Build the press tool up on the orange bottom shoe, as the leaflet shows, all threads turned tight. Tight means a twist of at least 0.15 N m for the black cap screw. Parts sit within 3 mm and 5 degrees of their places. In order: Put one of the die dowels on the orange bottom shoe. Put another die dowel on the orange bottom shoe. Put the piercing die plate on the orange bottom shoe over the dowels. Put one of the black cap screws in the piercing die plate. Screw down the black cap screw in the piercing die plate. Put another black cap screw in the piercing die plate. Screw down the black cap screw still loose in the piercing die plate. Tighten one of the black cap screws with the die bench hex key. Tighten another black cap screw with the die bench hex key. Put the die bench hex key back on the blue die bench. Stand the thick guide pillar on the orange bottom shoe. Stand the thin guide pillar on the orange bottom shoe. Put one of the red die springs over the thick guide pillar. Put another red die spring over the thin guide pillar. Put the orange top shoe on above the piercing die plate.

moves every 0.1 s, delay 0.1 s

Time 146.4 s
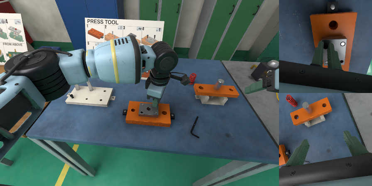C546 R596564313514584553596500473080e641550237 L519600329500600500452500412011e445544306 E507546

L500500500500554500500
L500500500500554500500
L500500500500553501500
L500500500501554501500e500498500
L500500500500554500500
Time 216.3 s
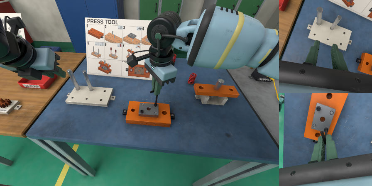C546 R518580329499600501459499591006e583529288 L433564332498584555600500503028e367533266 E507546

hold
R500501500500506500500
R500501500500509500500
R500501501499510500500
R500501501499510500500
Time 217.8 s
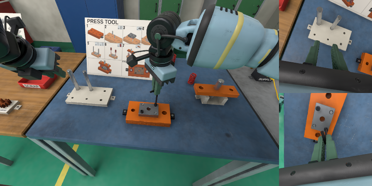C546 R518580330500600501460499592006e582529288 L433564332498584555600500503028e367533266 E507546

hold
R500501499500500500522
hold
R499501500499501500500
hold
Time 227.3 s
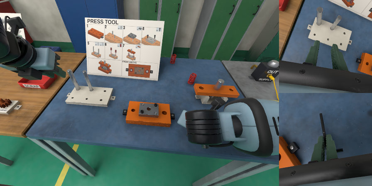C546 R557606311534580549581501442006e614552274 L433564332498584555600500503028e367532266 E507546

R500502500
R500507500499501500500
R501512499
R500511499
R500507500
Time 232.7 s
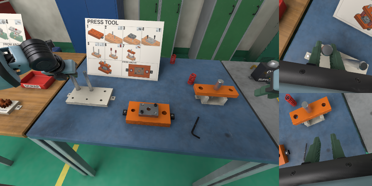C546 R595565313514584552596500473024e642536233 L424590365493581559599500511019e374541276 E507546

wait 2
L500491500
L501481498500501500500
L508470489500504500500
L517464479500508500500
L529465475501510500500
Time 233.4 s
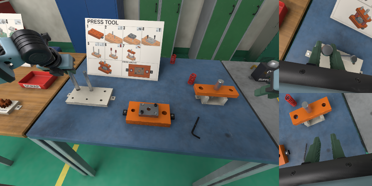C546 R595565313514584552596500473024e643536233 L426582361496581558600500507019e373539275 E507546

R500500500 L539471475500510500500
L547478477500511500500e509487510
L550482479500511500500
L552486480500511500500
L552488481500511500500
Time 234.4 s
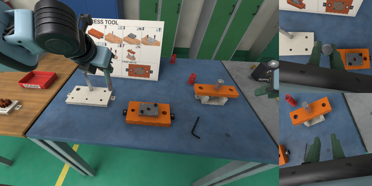C546 R595565313515584552596500473024e642535233 L477565340519581556594501467019e390528289 E507546

L554500485500511500500
L553502486500510499500
L553504486500510499500e537497515
L553506485500511500500
L553509486500511500500
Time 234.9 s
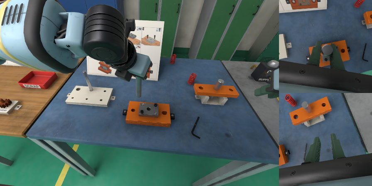C546 R595565313515584552596500473024e642535233 L506566332530581551586500449019e410526300 E507546

L551516487500511500500
L546521488500511500500
L533525491500509499500
L519524495501507499500
L508515498
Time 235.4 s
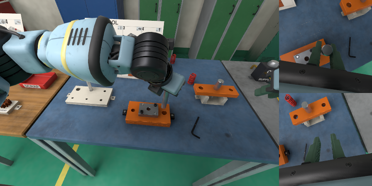C546 R595565313514584552596500473024e642535233 L529577326539581544575500434019e429531305 E507546

L502505499500501500500
hold
hold
L499506500
L499512500
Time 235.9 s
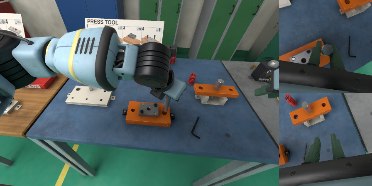C546 R595565313514584552596500473024e642536233 L530579325540581544574500433019e431534305 E507546

L499513500
L500510500e500501500
L500508499e500501500
L500507499
L499510500
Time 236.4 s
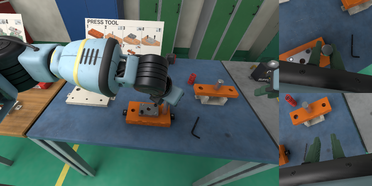C546 R595565313514584552596500473024e642536233 L530586325540581544574500433019e431536306 E507546

L500509500
L500508500
L500507500
hold
hold
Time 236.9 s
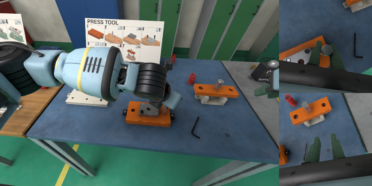C546 R595565313514584552596500473024e642536233 L530590325540581544574500433019e431539306 E507546

hold
L500502500500500500523
hold
hold
L500500500
hold
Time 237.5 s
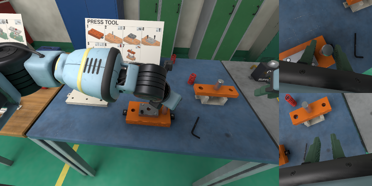C546 R595565313514584552596500473024e642536233 L530591325540581544574500433042e431540306 E507546

hold
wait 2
L500481500
L498462500
L490454504500496500500
L479460509500492500500
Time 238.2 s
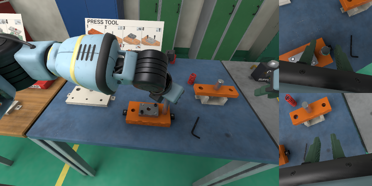C546 R595565313514584552596500473024e642536233 L529580326540581544574500433042e430535306 E507546

L465469516500489500500
L456479519499489500500
L451487521499489500500e464491491
Re501498500 L449491522500488501500
L448495522500488501500
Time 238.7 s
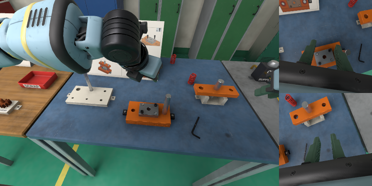C546 R595565312514584552596500473024e642535233 L508567335530581551586500449042e416527302 E507546

L448497522500489500500
L448502522500489500500
L449502522500489500500
L449504522500489500500
L448505522500489501500
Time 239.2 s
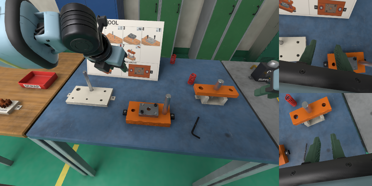C546 R595565313514584552596500473024e642535233 L480567347519581556595500468042e398529294 E507546

L448506521500488501500
L449507521500488500500e477504484
L449509521500489500500e479504484
L451510520500489500500
L458513517500490500500
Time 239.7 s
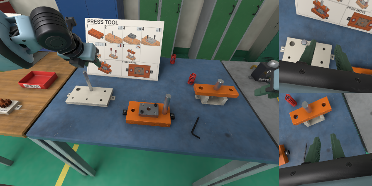C546 R595565313514584552596500473024e642535233 L452571358507581558599500489042e384532286 E507546

L469513513500493500500
L484508507500496501500
L495502502
L500500500
hold
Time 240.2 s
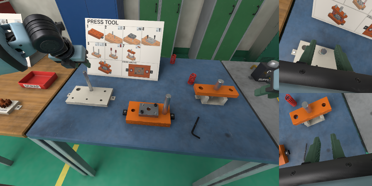C546 R595565313514584552596500473024e642535233 L441575363501581558600501498042e380535283 E507546

L500501500
L500509500
L501518500
L500523500
L500523500
L500523500
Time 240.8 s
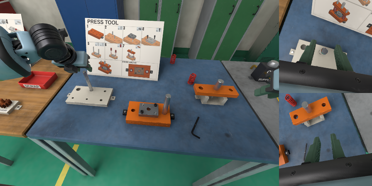C546 R595565313514584552596500473024e642535233 L441580363501581558600501498042e380538283 E507546

L500522500
L500514500
L500505500
hold
L500500500500500500460
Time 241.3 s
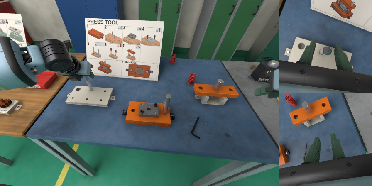C546 R595565313514584552596500473024e642535233 L441590363501581558600501498042e380541283 E507546

L500500500500500499460
L500500500500500499466
hold
hold
hold
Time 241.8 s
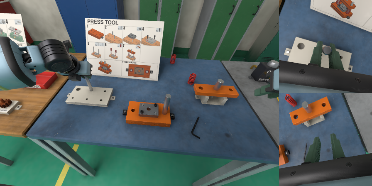C546 R595565313514584552596500473024e642535233 L441590363501581558600500498015e380541283 E507546

hold
hold
L500491500e500493500
L503482498500501500500
L516477491500505500500
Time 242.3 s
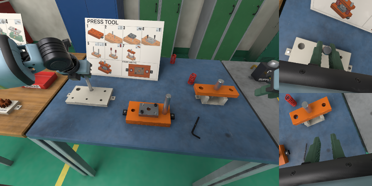C546 R595565312514584552596500473024e642535233 L441587362501581558600500498015e380540282 E507546

L531477482500509500500
L541482475500511500500
L546488472500511500500
L548492471500511500500e515491512
L547493471500512500500
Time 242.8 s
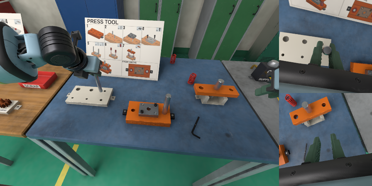C546 R595564312514584552596500473024e642535233 L460578351511581557598500481015e383536285 E507546

L548495471500512500500
L548497471500512500500
L548498471500512499500
L546500471500511499500
L539504475500510500500e524497513
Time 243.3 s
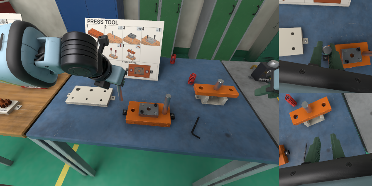C546 R595565313514584552596500473024e642535233 L486577335524581553591499460015e395533294 E507546

L530506482500508500500
L517504490
hold
L500500499500501500500
hold
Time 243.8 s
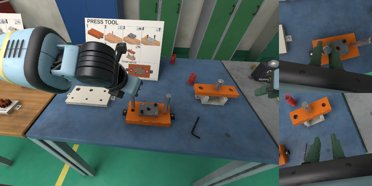C546 R595565313514584552596500473024e642535233 L497579329529581551588500452015e404533298 E507546

hold
L500507500
L500514501
L500514501
L500509500
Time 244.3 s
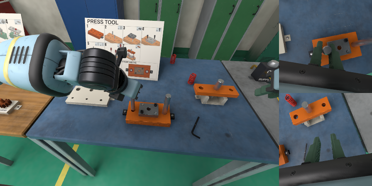C546 R595565313514584552596500473024e642535233 L497583329529581551587500451015e403535298 E507546

L500508500
L500509500
L500510500
L500510500
L500509500
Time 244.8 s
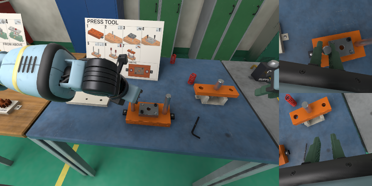C546 R595565312514584552596500473024e642535233 L497588329529581551587500451015e404538299 E507546

L500507500
hold
hold
L500502500499499500500
hold
hold
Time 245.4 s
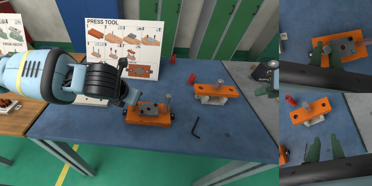C546 R595565313514584552596500473024e642535233 L497590329529581551587500451015e404540299 E507546

L500502499499500500526
hold
hold
hold
L500500500
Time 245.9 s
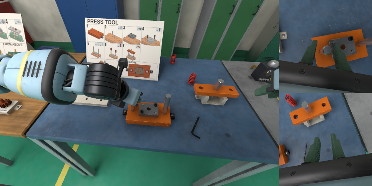C546 R595565312514584552596500473024e642535233 L497590329529581551587499451041e404540299 E507546

hold
hold
R494499519501498499500 L500481500
R488498539502496499530 L498462500
R484504550502496500500e484497538 L492455501500496500500
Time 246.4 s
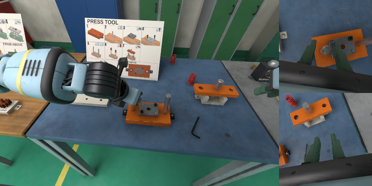C546 R595564316514584553597500474024e641535235 L497588329529581550587499452041e404538299 E507546

R483510552503496500500e482499537 L484459502500492500500
R483513552504495499500e480502536 L473464502499490500500e485478489
R484515552503495499500e479504534 L462470502499489501500
R483518552503496500500 L454477502499489501500
R483521551503496500500 L450485503499489501500
